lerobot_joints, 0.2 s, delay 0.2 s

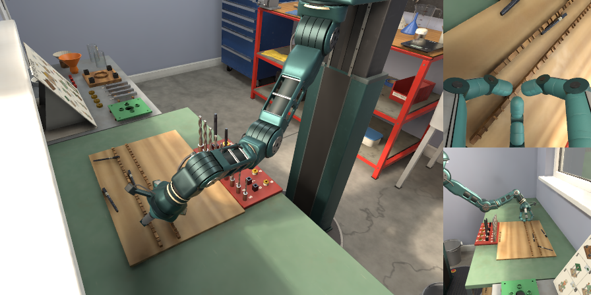R joints -19 40 70 -29 -77 162, 635 44 51, 5 -63 -78, -93 -31 19, 15, tips 0 -16 137, 13 8 137, -14 8 137. Torso joints 549. Base. Camera 783 583 657, -44 -67 -60, -84 54 1
{"j1.pos": -19.2, "j2.pos": 40.3, "j3.pos": 70.1, "j4.pos": -29.1, "j5.pos": -76.8, "j6.pos": 161.7, "grip.pos": 10, "thumb_x.pos": 0.0, "thumb_y.pos": -15.9, "thumb_z.pos": 136.8, "index_x.pos": 13.2, "index_y.pos": 7.6, "index_z.pos": 136.7, "middle_x.pos": -13.7, "middle_y.pos": 7.9, "middle_z.pos": 136.5, "t1.pos": 549.4, "forward.pos": 0.0, "left.pos": 0.0, "turn_left.pos": 0.0}

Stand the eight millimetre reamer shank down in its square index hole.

{"j1.pos": 1.8, "j2.pos": 51.1, "j3.pos": 57.9, "j4.pos": 0.4, "j5.pos": -66.7, "j6.pos": 162.8, "grip.pos": 10, "thumb_x.pos": 0.0, "thumb_y.pos": -15.4, "thumb_z.pos": 136.3, "index_x.pos": 13.2, "index_y.pos": 7.5, "index_z.pos": 136.2, "middle_x.pos": -13.3, "middle_y.pos": 7.5, "middle_z.pos": 136.2, "t1.pos": 549.4, "forward.pos": 0.0, "left.pos": 0.0, "turn_left.pos": 0.0}
